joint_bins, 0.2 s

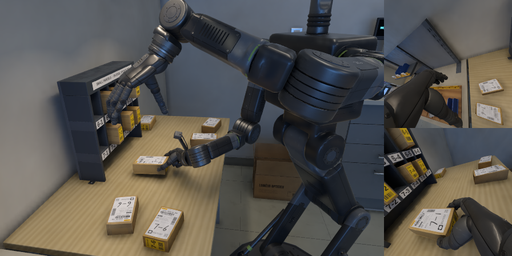R joints 10 1 -27 87 -56 -100 159, 453 -251 847, 73 -38 -57, -50 -87 -5, 74, tips 14 5 124, 24 94 125, 6 94 125, -10 40 61, -21 40 55. L joints 96 27 -74 88 -118 89 -123, 567 95 1202, 0 0 -100, -100 0 0, 96, tips 15 12 123, 21 -106 124, 4 -106 125, -13 -107 122, -28 -104 102. Torso joints 384. Base. Camera 641 686 1412, -30 -87 -40, -94 33 -3

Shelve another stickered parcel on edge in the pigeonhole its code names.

121 131 138 161 151 135 131 157 128 129 128 128 128 128 128 128 128 128 128 127 128 128 127 128 128 128 128 128 128 128 255 128 128 128 128 128 128 128 128 128 128 128 128 128 128 128 127 128 128 128
